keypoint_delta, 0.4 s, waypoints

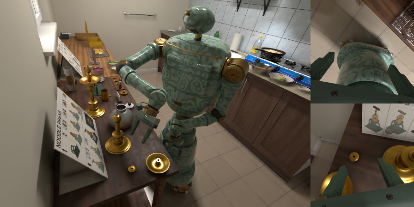R -30 557 539, -39 78 -48, -78 -1 62, 64. L 189 848 719, 0 100 0, -79 0 61, 110. Base. Camera 1501, 5 56 83, 100 -9 0

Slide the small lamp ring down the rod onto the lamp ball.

R479600443532500497515500471 L500500500 B500500500
